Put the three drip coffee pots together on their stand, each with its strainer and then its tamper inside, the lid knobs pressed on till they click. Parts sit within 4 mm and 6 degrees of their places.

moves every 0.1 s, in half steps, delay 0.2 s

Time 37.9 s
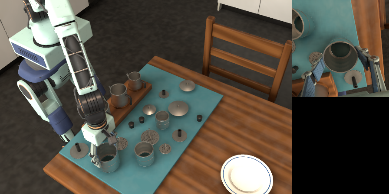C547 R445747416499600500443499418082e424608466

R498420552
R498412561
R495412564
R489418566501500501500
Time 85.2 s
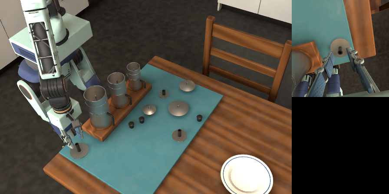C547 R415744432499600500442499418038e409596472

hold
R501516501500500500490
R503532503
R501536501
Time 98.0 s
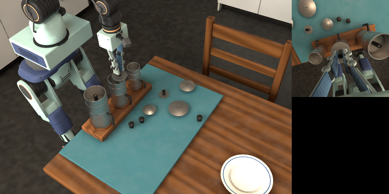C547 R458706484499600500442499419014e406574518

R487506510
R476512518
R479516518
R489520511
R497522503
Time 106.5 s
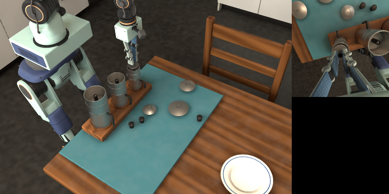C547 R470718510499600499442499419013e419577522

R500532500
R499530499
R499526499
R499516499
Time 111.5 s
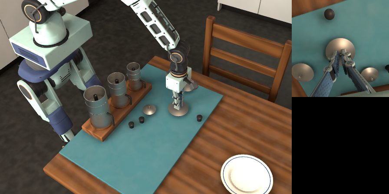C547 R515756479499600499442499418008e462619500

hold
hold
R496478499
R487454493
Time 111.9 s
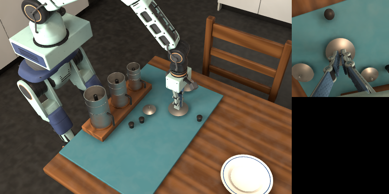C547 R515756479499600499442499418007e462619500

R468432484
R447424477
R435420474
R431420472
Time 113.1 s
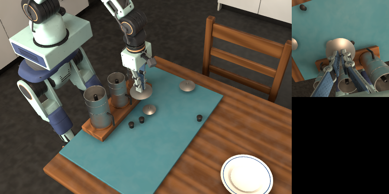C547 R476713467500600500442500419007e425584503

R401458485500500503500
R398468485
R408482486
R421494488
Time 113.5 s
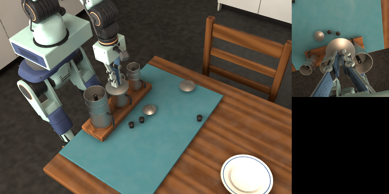C547 R455702463500600500442499418007e409576510

R444502488
R466506491
R484506496
R496502499
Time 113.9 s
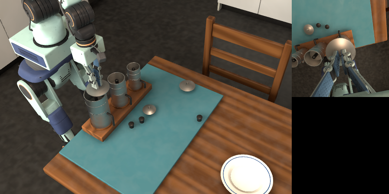C547 R440701461499600500442500419007e400573514

hold
hold
hold
R493510507
R484518513
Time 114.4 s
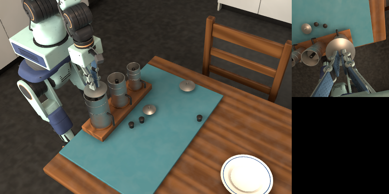C547 R439702461499600500442499419007e400573514

R486522511
R494522503
R500522500
R501518499
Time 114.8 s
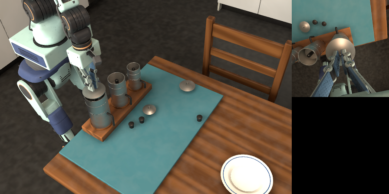C547 R436705463499600500442499418007e400573514

R500510500
hold
hold
R500502500500500500513
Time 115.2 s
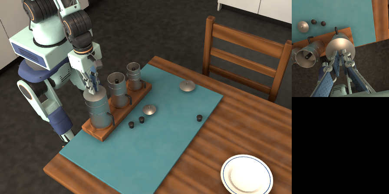C547 R436709462499600500442499419007e402574511

hold
hold
hold
hold
hold
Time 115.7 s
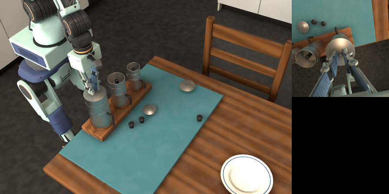C547 R436708462499600500442499419020e402574511

hold
hold
R500482500
R504462501
R522458512
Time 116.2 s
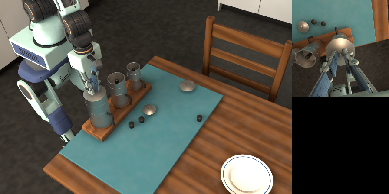C547 R436708462499600500442499419020e402574511

R544472525500500500512
R569496536
R587516546
R594530551
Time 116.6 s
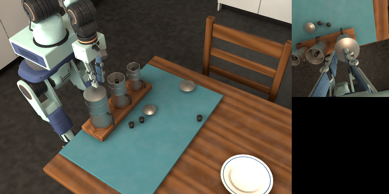C547 R443701466499600499442499419023e399573516

R591536551
R587540549
R590544549
R590546549
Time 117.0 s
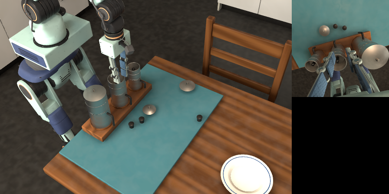C547 R463708477498600499442498419032e410576513

R587548546
R586550548
R584550546e575540505
R586550548e575544511
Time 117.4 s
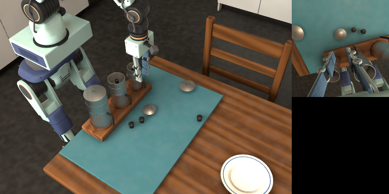C547 R482718487498600499442498418032e426582510

R584550546501500499500e572548511
R583552545
R583554545
R583556545
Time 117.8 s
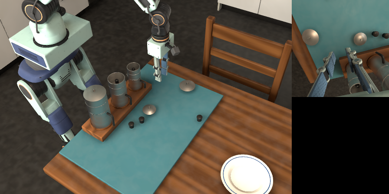C547 R501729498498600499442498418032e443592511

R582554543
R572550539
R559544532
R542534520
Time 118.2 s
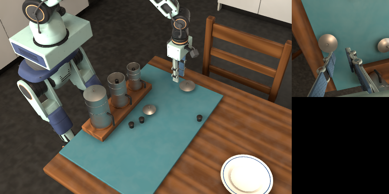C547 R519742508497600499442498418032e458607515

R525524512
R513512504
hold
hold
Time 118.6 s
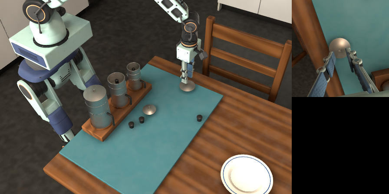C547 R527749512498600499442498418032e465617518

hold
R499518499501500499490
R500534497
R500536497
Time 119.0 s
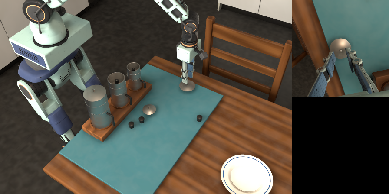C547 R527749512499600499442499418032e465617518

R500526500
R500516500
R500506500
hold
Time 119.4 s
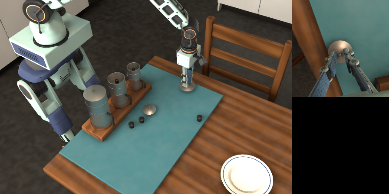C547 R527756512499600500442499418022e468621517

R500502500500500500490
R500502500500500500490
R500502500500500500490
R500502500500500500484
hold
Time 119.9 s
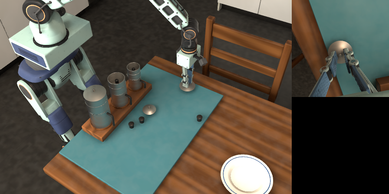C547 R527756512499600500442499418016e468622517

hold
hold
hold
hold
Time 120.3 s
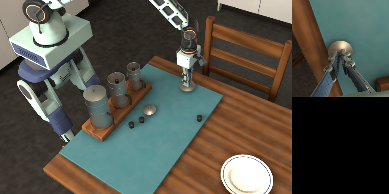C547 R527756512499600500442499418007e468622517

hold
R496480499
R487458496
R469436488
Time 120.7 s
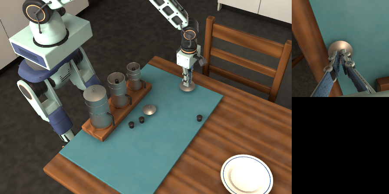C547 R527756512499600500442499418007e468622517

R448428481
R434426475
R425430475
R423434472
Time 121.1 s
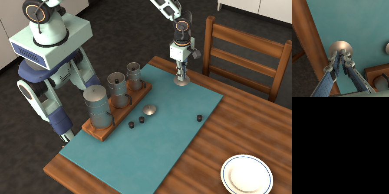C547 R519742508500600500442500418007e461610516

R421436471
R418438471
R418440471499500501500
R418444471
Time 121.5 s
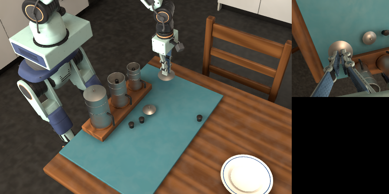C547 R502727502500600500442500418007e446594514

R416446468
R413448468
R413450468
R413456468
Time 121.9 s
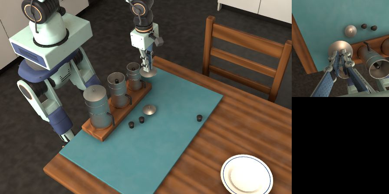C547 R483715495500600500442500418007e428582514

R414462469
R423476472
R434490475499500504500
R458506483
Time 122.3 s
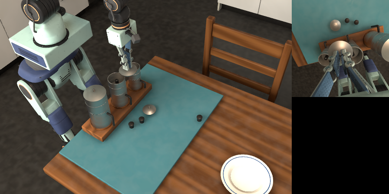C547 R464706489500600500442500418007e410575518

R480516491
R493512496
hold
hold
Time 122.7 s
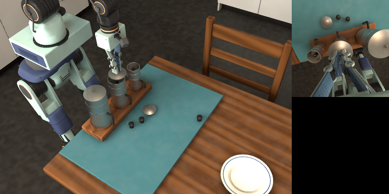C547 R456707486499600500442499418007e405573519

hold
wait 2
R493510507
R484520513501500499500
R486524511
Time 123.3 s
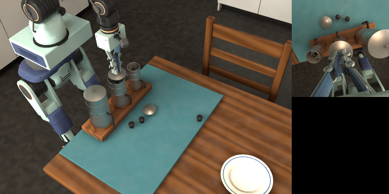C547 R456707486499600499442499418007e406574518

R496522504
R501520501
R503518500
R501510499
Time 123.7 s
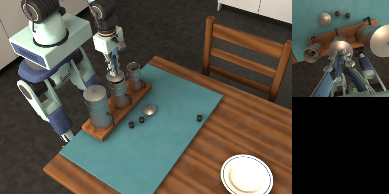C547 R453712488499600500442500418007e407574517

hold
hold
R500500500
R500502500500500500513
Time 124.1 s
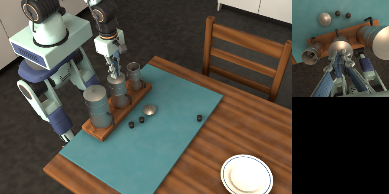C547 R454715488499600500442500418007e409575516

hold
hold
hold
hold
hold
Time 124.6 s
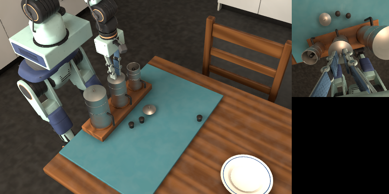C547 R454714488499600500442500418020e409575516

R500486500
R501470499
R516470496
R533482490500500500512
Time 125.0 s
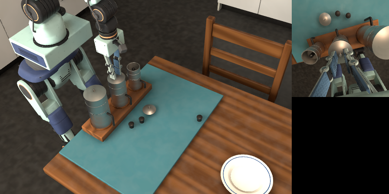C547 R454713487499600500442500418020e408574517

R557504484500502500500
R574524478500504500500
R577546478500504500500
R572560480500504500500
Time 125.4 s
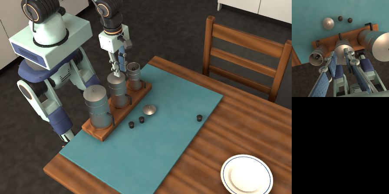C547 R461710485499600500442500419029e410575516

R562572484499506499500
R552580485499506499500
R540588489500504497500
R528590492500504497500
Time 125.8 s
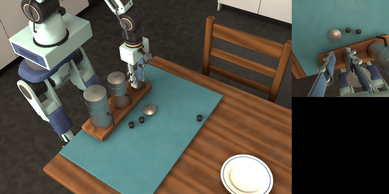C547 R477722481498600500439499421032e429584507

R517580495499504499500
R509566497499504499500
R504548499
R500530500
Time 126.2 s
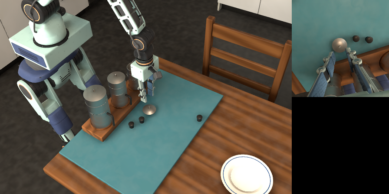C547 R484741479498600500436499423032e443596501

R500514500
hold
R500500500
hold
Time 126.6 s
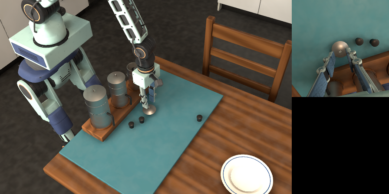C547 R484749479499600500436499424032e448601499

R500502500500500500490
R499518501
R499532501
R500534500
R500526500
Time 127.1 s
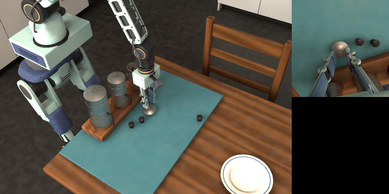C547 R484750479499600500436499424023e448602498

R500514500
hold
R500502500500500500490
R500502500500500500490
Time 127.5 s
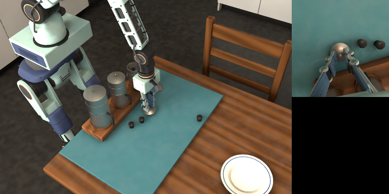C547 R484756479499600500436499424022e451606497

R500502500500500500490
R500502500500500500486
hold
hold
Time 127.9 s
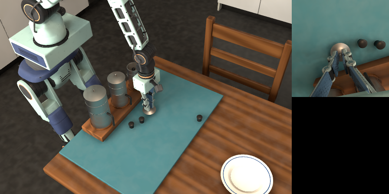C547 R484756479499600500436499424012e451606497

hold
hold
hold
hold
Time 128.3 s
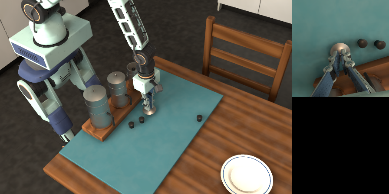C547 R484756479499600500436499424007e451606497

R500480500
R499456501
R497428506500498500500
R494410511500496500500
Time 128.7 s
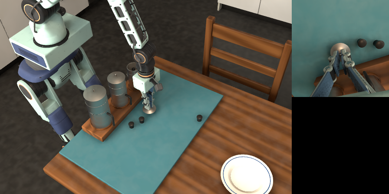C547 R484753479499600500436499424007e450605497

R491402520501494501500
R487404530
R484410541500496500500
R478418552499494501500
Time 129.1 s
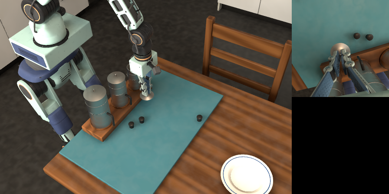C547 R482733482499600500438500422007e440592503

R472428566500494503500
R469442575501496501500
R469464572501496501500
R472482566
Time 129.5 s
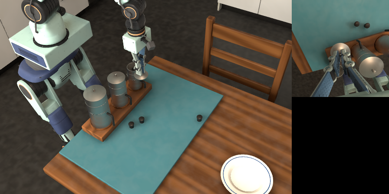C547 R477716495499600499441499420007e425581514

R482500548501498501500
R488508528
R497506511
R499502504
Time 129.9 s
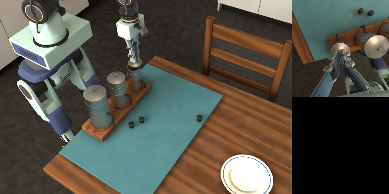C547 R472713507499600499442499418007e417576521

hold
hold
hold
R491510506
R486520511
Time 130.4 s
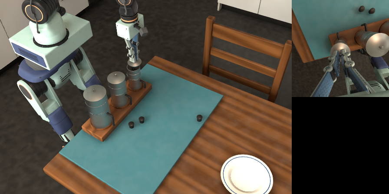C547 R472714508499600500442499418007e417576521

R490522510
R496522504
R500522500
R500518497
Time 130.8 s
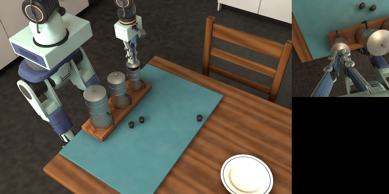C547 R470717510499600500442499418007e418577521

R500510497
hold
hold
R500500500500500500513
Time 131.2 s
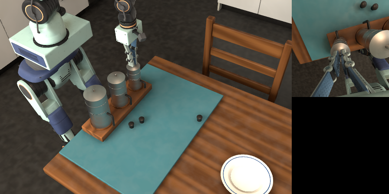C547 R469721510499600500442499418007e421578520

hold
hold
hold
hold
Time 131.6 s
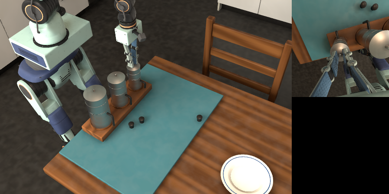C547 R469720510499600500442499418019e421578520

hold
R500484500
R500466497500502500500
R500460477500508500500
R505466453500520500526
